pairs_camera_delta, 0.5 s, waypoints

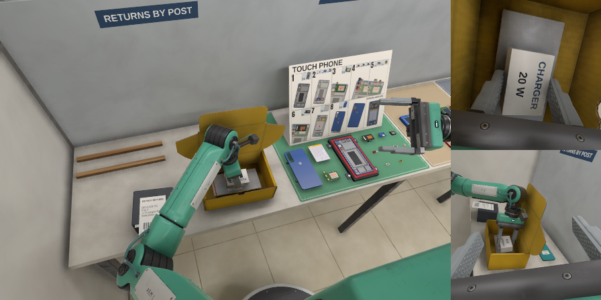R 394 -62 663, -100 -6 8, 7 -98 19, 110. L 36 91 896, 23 58 78, 23 75 -62, 53. Base. Camera 1642, 4 -59 -81

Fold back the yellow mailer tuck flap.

R: position x=-71 y=-25 z=+24 rotation rx=-8.6 ry=+7.1 rz=-9.2 grip=-67 | L: position x=+1 y=-19 z=-28 rotation rx=+0.4 ry=+0.0 rz=+0.0 grip=+15 | base forward=+0 left=+0 turn_left=+0.0
